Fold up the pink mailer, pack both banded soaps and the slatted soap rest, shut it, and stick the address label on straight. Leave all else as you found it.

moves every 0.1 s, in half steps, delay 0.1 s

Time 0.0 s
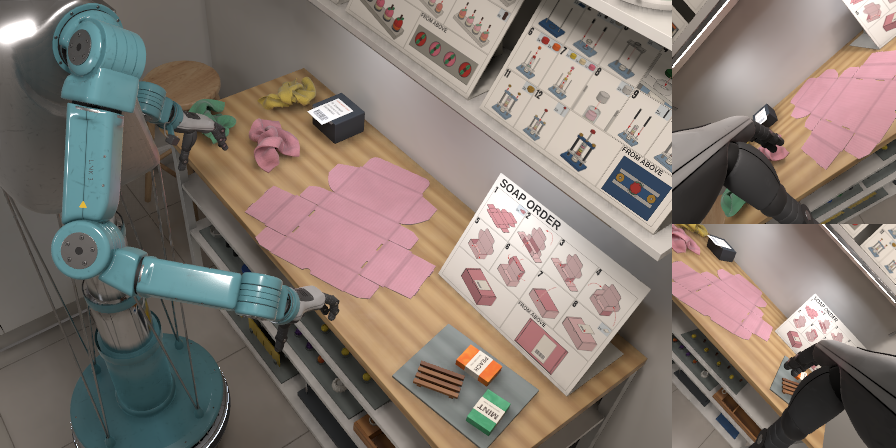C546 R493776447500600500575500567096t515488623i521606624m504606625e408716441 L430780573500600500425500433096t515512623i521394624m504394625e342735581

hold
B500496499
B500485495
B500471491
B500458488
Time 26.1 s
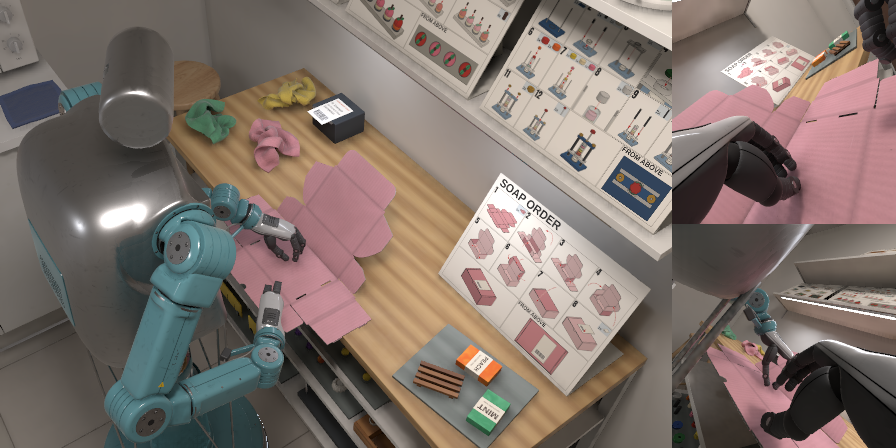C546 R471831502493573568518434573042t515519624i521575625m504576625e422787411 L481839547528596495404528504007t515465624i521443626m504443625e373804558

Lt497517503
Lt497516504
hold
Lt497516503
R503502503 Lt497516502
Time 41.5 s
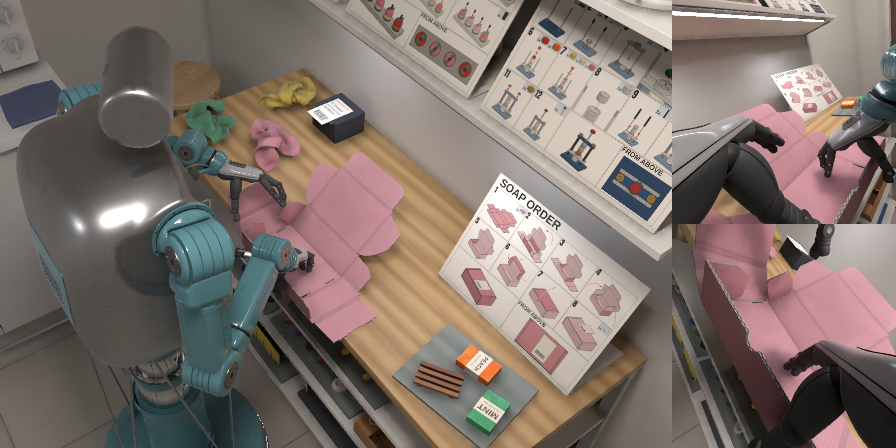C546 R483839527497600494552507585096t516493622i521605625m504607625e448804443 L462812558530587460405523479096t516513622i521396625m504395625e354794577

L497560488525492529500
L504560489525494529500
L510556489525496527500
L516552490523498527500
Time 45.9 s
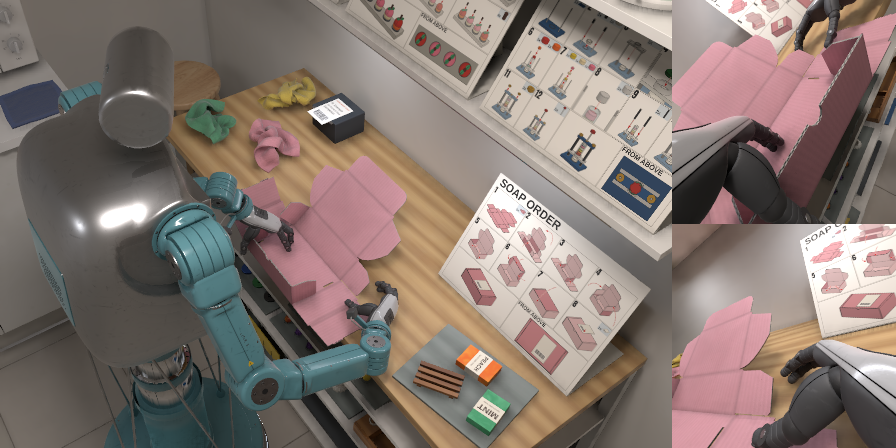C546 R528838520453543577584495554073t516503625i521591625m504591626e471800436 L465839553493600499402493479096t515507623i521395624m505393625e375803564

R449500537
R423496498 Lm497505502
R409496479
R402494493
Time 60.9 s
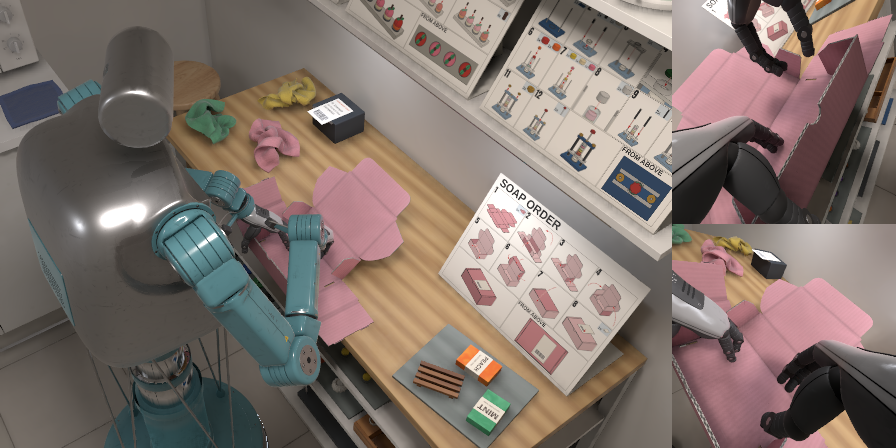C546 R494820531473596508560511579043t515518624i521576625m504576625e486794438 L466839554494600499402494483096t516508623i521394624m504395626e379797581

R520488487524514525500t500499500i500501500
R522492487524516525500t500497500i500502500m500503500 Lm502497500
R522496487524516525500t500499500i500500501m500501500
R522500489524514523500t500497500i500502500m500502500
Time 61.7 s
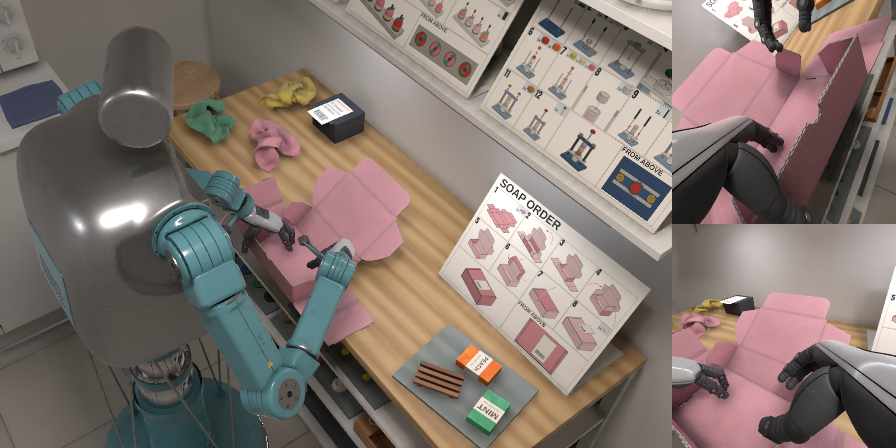C546 R501817526448571548573507568051t515514624i521580625m504580625e478793422 L466839554493600499402493483096t516507623i521394624m504394625e379797581

R522506487526514523500t500499500i501500500m500501500
R520508487527514520500t500497500i500503500m500503500 Lt500499501m501497501
R520510487527514520500t501500500i500501500m500501500
R519512485529516520500t500497500i500503500m500503500 Lm501496501
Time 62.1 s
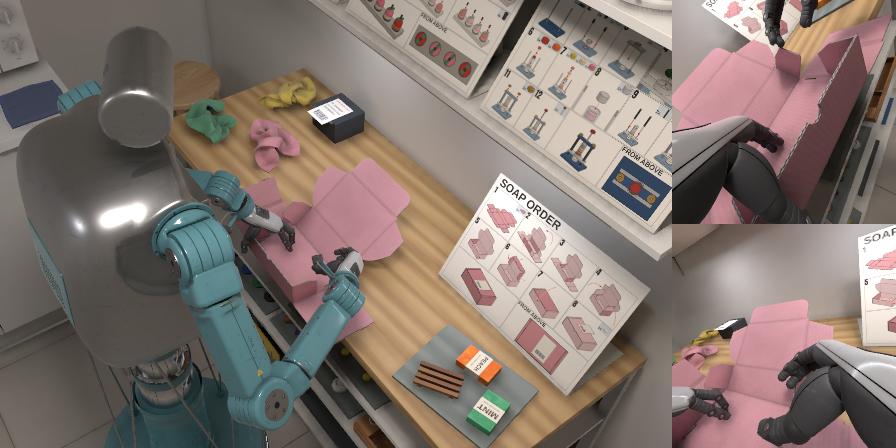C546 R505818524445551566579507561055t515512624i521582625m504582625e473793417 L466839554493600499402493483096t515509623i521394624m504394625e379797581

R519514485529516520500t500499500i500501500m500500501
R519516485529514518500t500497500i500503500m500503500 Lt500498500m502496501
R520516487529514518500t500499500i500501500m501500500
R518516488529516518500t500497500i500503500m500503500 Lm502496500
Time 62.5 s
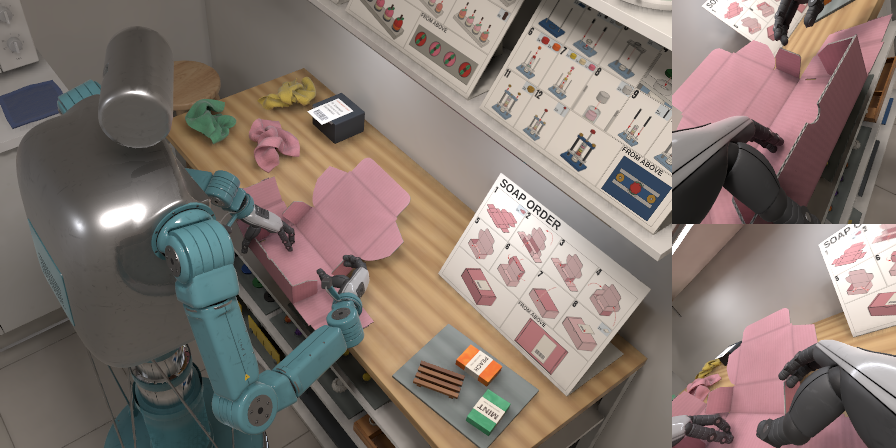C546 R509820521447528580584505554059t515510624i521584625m504584625e465796419 L466839554494600499402494483096t516507623i521394624m504394626e379797581

R518516488529516518500t500498500m500502500
R512512491522510513500
R505506497512504505500
hold
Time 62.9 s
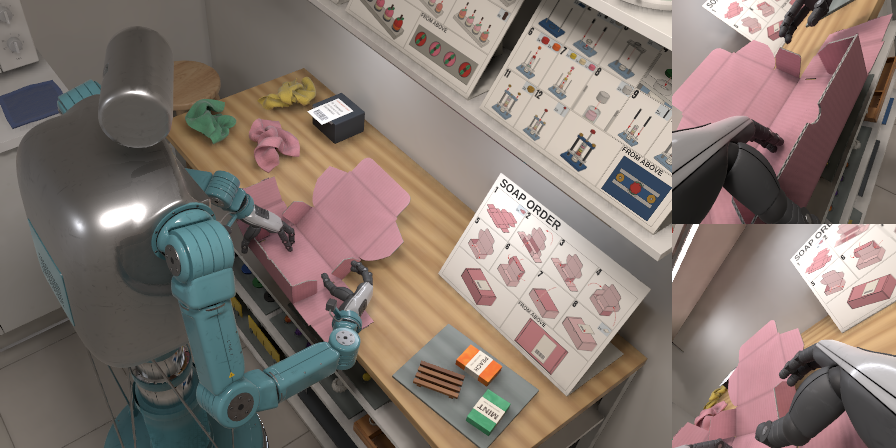C546 R512821519452510587588505548062t515508624i521586625m504586625e458799425 L466839554494600500402494483096t516507623i521394624m504394625e379797580

hold
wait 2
Lm502496500
R505502503
hold
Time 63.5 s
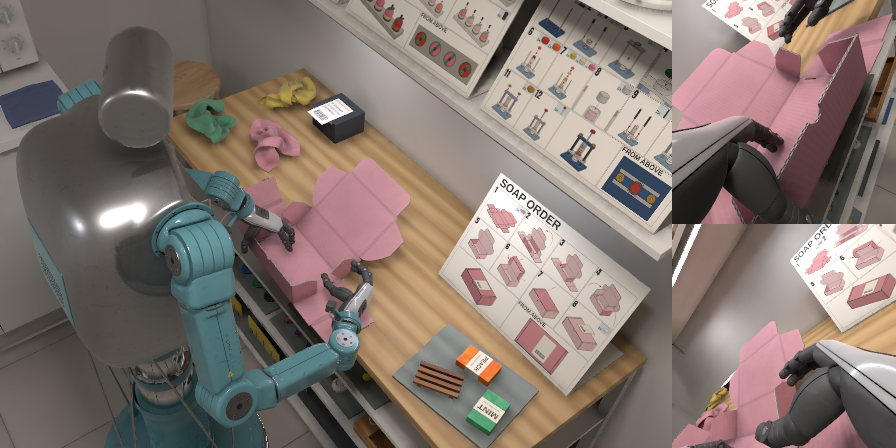C546 R512821519452510587588505548062t515508624i521586625m504586625e458800425 L466839554494600500402494483096t516508623i521394624m504394625e379797580

hold
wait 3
R501502506t500501500i500499500m500499500
R504506534t500503500i500498500 Lm502496501
R507510566t500508500i500495500m500498500
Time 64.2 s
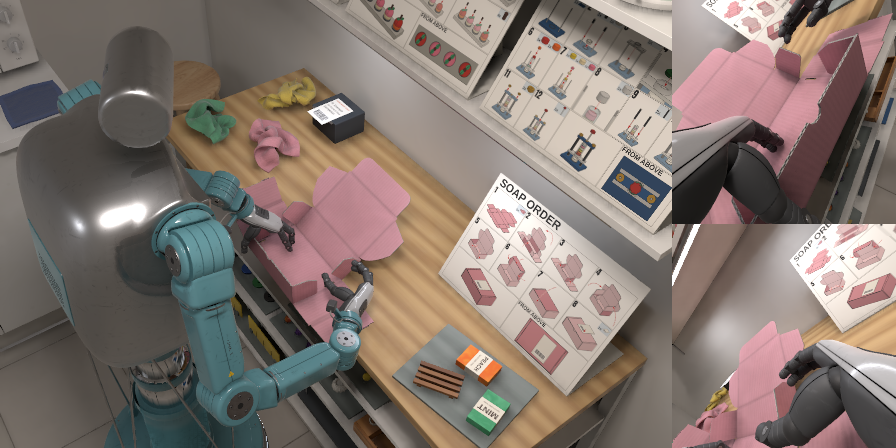C546 R512821521452510587588505548062t515509624i521585625m504585625e459800427 L466839554493600500402493483096t516508623i521394624m504394625e379797580

R508514585t500501500i500499500m500499500
R504514579t500507500i500495500m500497500
R489506540t501513498i500491499m500494499
R473500498t500499500i500499500m500498500
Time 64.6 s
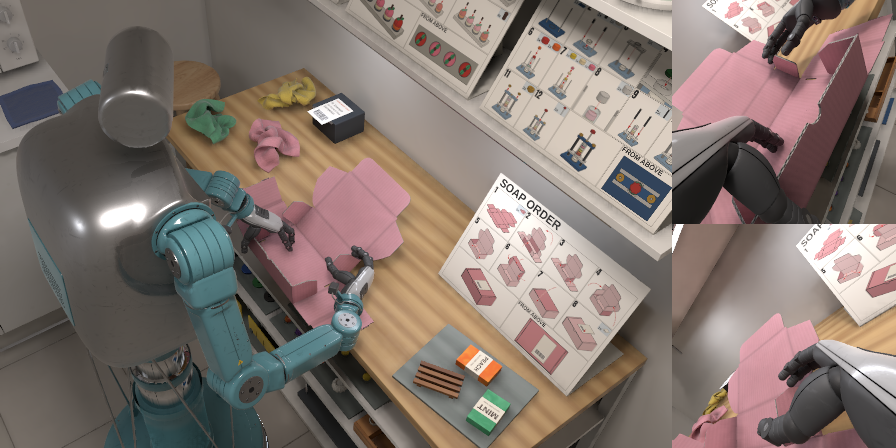C546 R513824536452510587588505548053t515514624i521581625m504583625e461802438 L466839554494600500402494483096t516508623i521394624m504394626e379798580

R464494478
R463490474
R463492476500502500500 Lm502495500
R461498476500506500500t500499500e459494467
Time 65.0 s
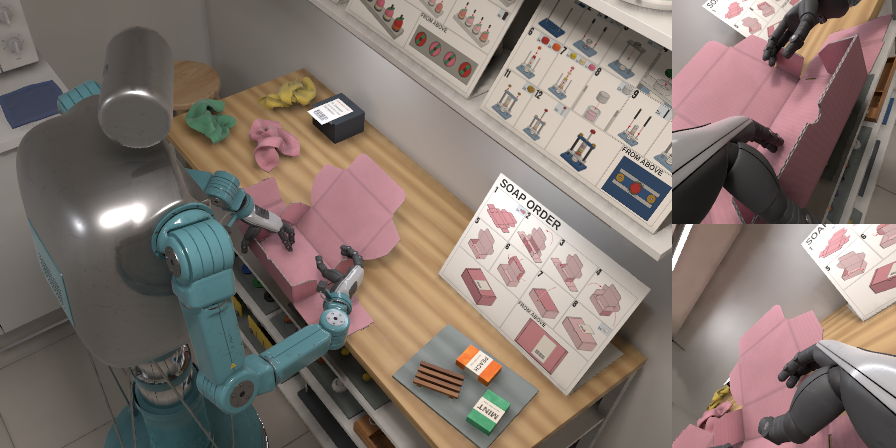C546 R505822532452510587588505547054t515513624i521581625m504582625e454802431 L466839554494600500402494483096t516508623i521394624m504394626e379797580

R460506477501510498500
R462516480504512493500m499498500
R471528488509508486500e442502522
R480534494514504480500e463506534
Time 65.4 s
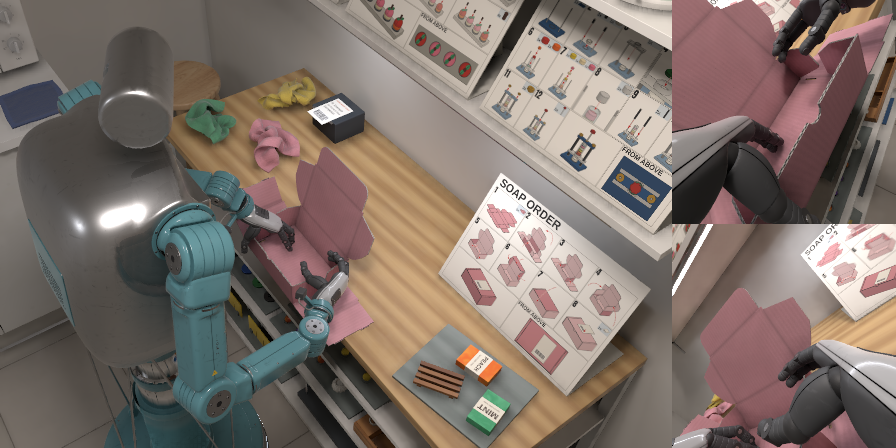C546 R497823528459510591591499541055t515512624i521581625m505582625e442801430 L466839554494600500402494483096t516508623i521394624m504393625e379798580

R491528498509502487500e483504525
R500518500503502497500t500502500i500499500e494502510
Rt498508500i500495500m498498500
Rt498513498i500491499m498495499 Lm501496499
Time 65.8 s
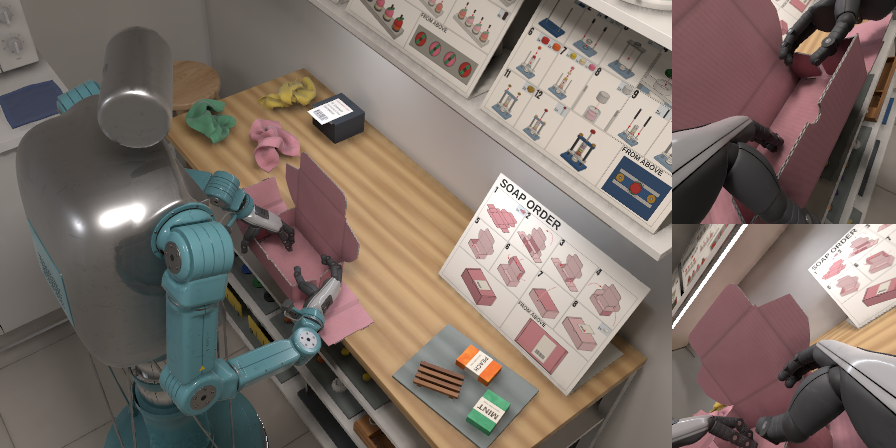C546 R495825527461508592591488539052t518514624i521581625m506580625e440802432 L466839554494600500402494483096t516507623i521394624m504393625e379798580

Rt498514498i500490499m498494499
Rt498509498i500494499
Rt497501500i500499500m498499500 Lt500503500
Rt497496501i500503501m498501501 Lt500504500m501496501
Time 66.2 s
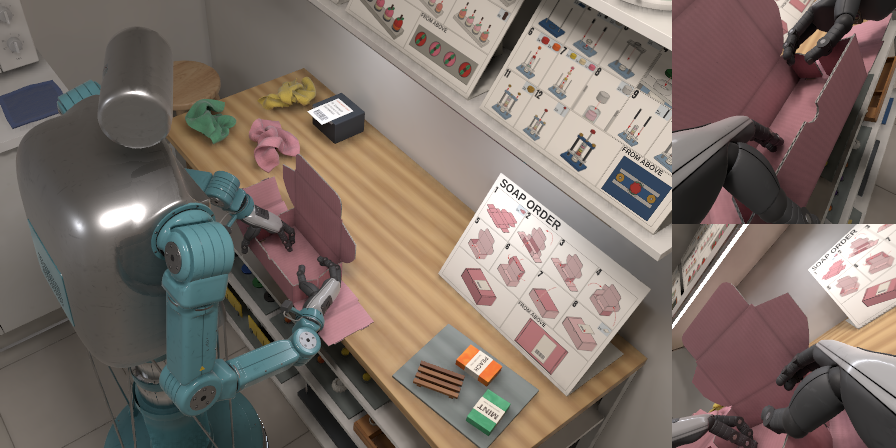C546 R495825527462509592591488539032t518527623i521571624m506575624e440802432 L466839554493600499402493483096t516507623i521394624m504393624e379798581

Rt497494501i500504501m498502501 Lt500504500
Rt497494501i500504501 Lt500502500
Rt497494500i500503500m498502500 Lt500502499
Lm502496501
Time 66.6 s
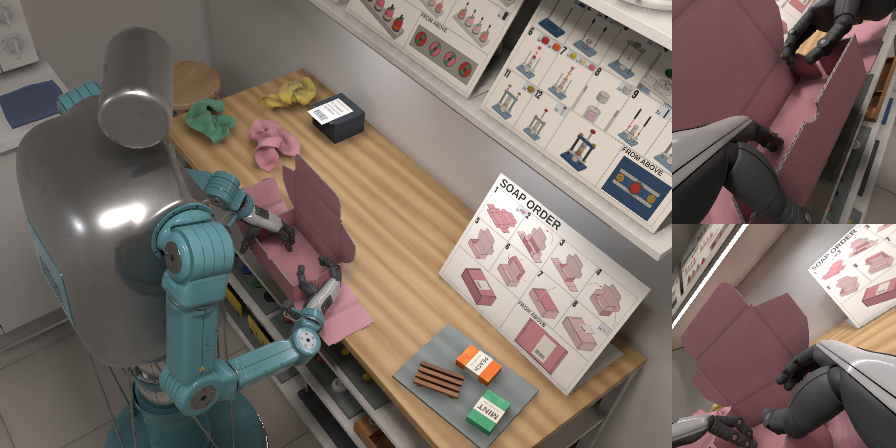C546 R495825527462509592591488539039t518522624i521575626m506576625e440802432 L466839554494600499402494483096t515512623i521394624m504393625e379798581

Rt497496500
Rt497496500i500501500 L499498502496504509500t499498501i500502501m502499502
L497466505496506511500t499496501
L501438506496510511500t500492502i500504501m500506500
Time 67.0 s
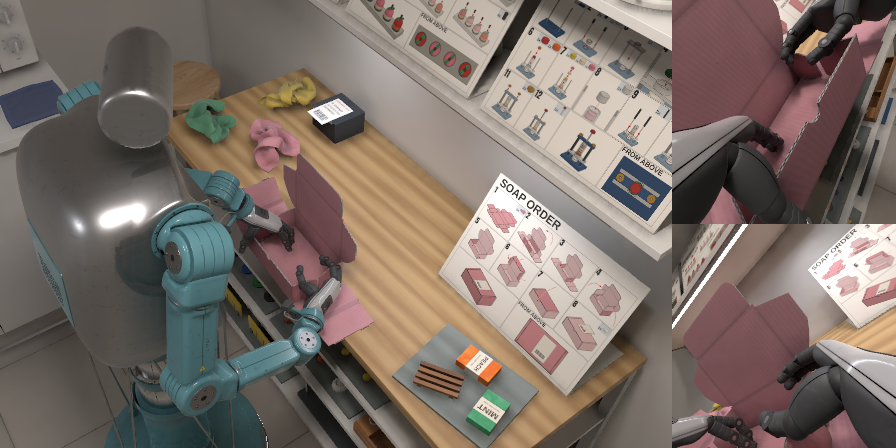C546 R495825527461508592591488539043t518519624i521577625m506577625e440802432 L465838554491600499402491484096t515513623i521395624m505391626e380797582

Ri500501500 L501430504498510511500t500492502i500501500m499504499
Rt497498500 L500436508498512509500t500485502i500505501m499505499
Rm498501500 L499442513497514507500t500498500i500504500m499503499
L492450527499518504500t500499500i500506501m499504500
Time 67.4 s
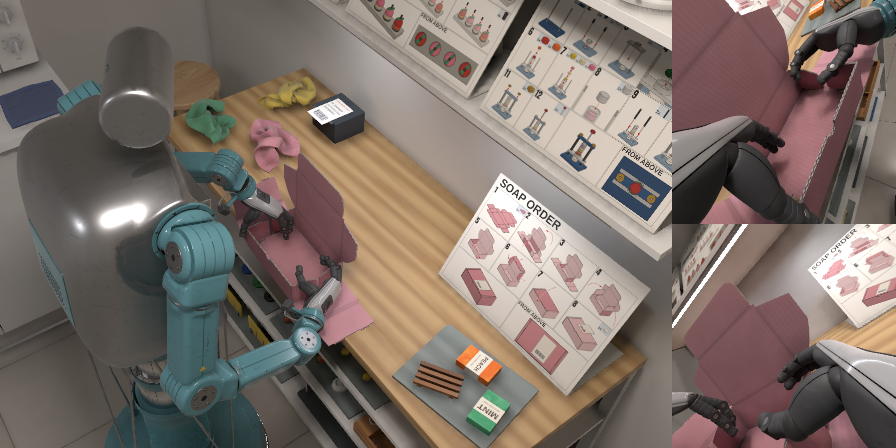C546 R495825527461508592591488539045t518517624i521578625m506577625e440802432 L465823556486599499401486493087t515501625i521399625m505397625e386794587

L482460545500526498500i500504500m499505500
L474468564499534494500t500499500i500504500m500505500
L471472569498536490500m500505500
L471474569497536488500t500497500i500504500m500505500
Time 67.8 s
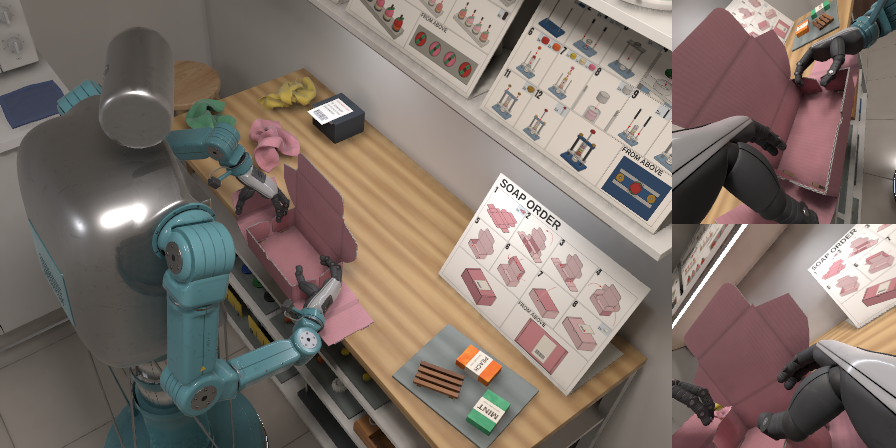C546 R495825527461509592591488539046t519517624i521578625m506577625e440802432 L460815566488599501402488513083t515502625i521405626m504403625e378786599

L473478566499536488500t500497500m500505500
L475486561498532484500t500497500i500504500m500505500
L479496552497530478500t500497500m500504500
L481502548496528474500t500497500i500503500m500504500
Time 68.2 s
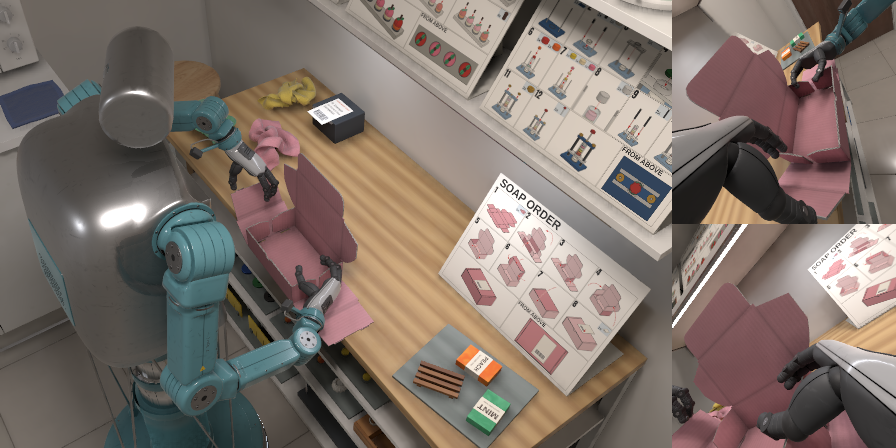C546 R495825527461508592591488539046t519517624i521578625m506577625e440802432 L455811579500600502407499538074t515498625i521409626m504408625e364774607

L482504545496526474500t500499500i500499500m500501500
L484504545496526474500t500493500i500505500m500503500
L484504545496526474500t500500499i500501500
L484506545498526474500t500497500i500504500m500504500
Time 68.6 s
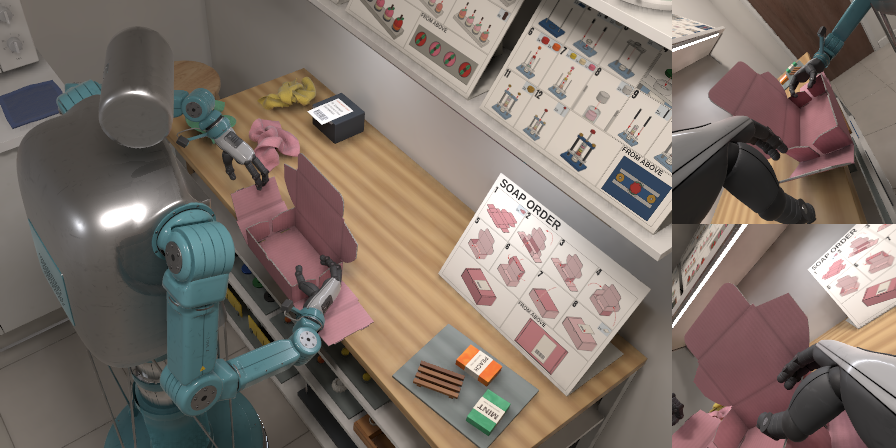C546 R495825527461508592591488539046t519517624i521578625m506577625e440802432 L452811589519598497418518555067t515494625i521412626m504411625e352765609

L484506545498528474500i500501500m500501500
L484506545497528472500t500491500i500506500m500503500
L484506545495528472500t499500500i500499500m500501500
L490518535498526474500t500494500i500504500m500503500
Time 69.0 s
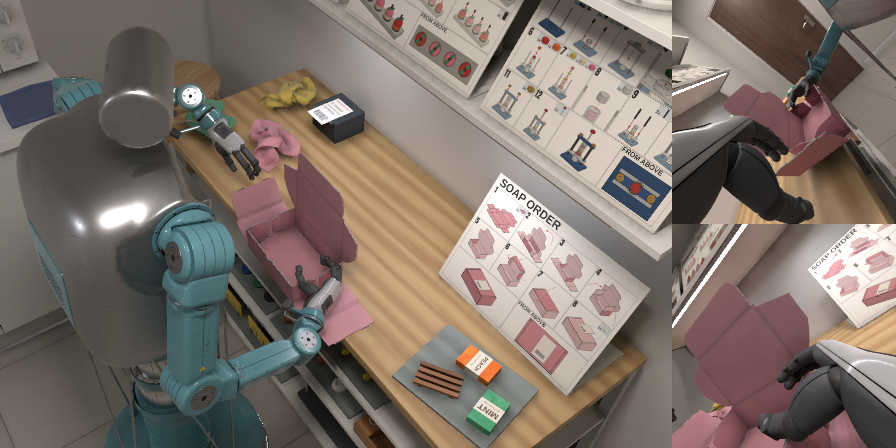C546 R495825527461509592591488539046t519517624i521578625m506577625e440802432 L448812598537592489436534569060t515490625i521416626m504414625e349766607

L499538521498526474500t500501500i500501500
L509564504497526472500t500496500i500503500m500501500
L520586489499526471500t500491499i500506499m500503499
L530568470501520477500t500499500i500501500m500501500
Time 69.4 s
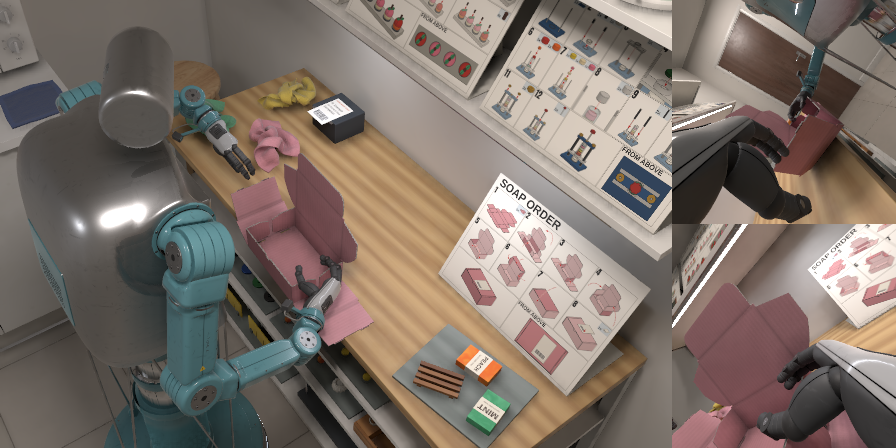C546 R495825527461509592591488539046t519517624i521578625m506577625e440802432 L449821601552582479458547578056t515488625i521418626m504416625e357779601

L538514452t500502500i500499500
L540472441
L541458437
L545464438502500500500t500502500e511502504
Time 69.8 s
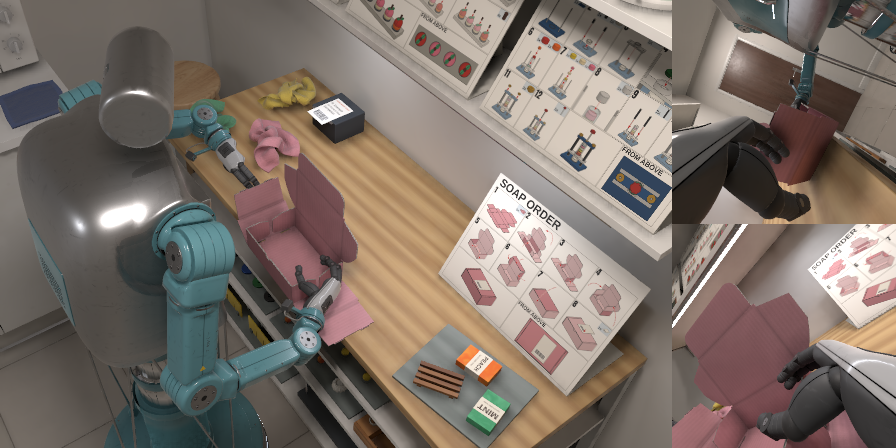C546 R495825527461509592591488539046t519517624i521578625m506578625e440802432 L457823590557579476467549581055t515488625i521418626m504418625e361783598

L552472440503502497500e525506502
L559486445505504497500t500502500i500498500m500498500
L564500448506504499500
L560522451506500501500
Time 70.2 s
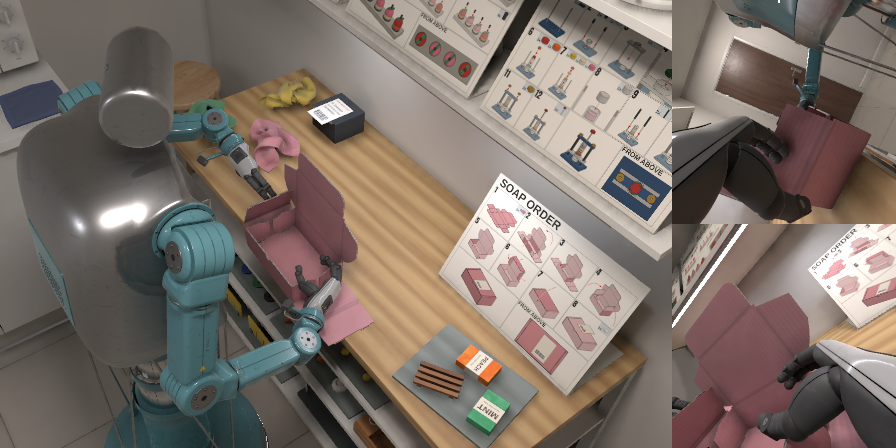C546 R495825527461509592591488539046t519517624i521578625m506578625e440802432 L468818578557579477469547583057t515489625i521418626m504417625e369785598

L549546454507498504500i501498500
L530556462513494509500t500499500i501499500m500501500
L514548474520488514500
R502512500 L505540486524486515500m500501500
